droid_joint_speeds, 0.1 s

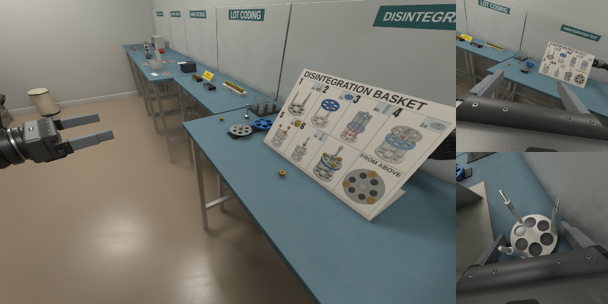R joints 96 59 -98 75 -37 7 -91, 728 -458 20, 71 29 -65, 38 -93 0, 110. L joints 17 66 22 131 -49 6 -82, 492 335 215, 73 -68 -7, -68 -74 4, 110. Torso joints 592. Base. Camera 138 8 423, 80 7 -59, 9 -100 0

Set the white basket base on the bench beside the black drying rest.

[0.00, -0.01, 0.00, -0.01, 0.00, 0.00, 0.00, 0.00, 0.01, 0.00, -0.01, -0.01, 0.00, 0.00, -0.01, 0.00, 0.000, 0.000, 0.000, 0.00]
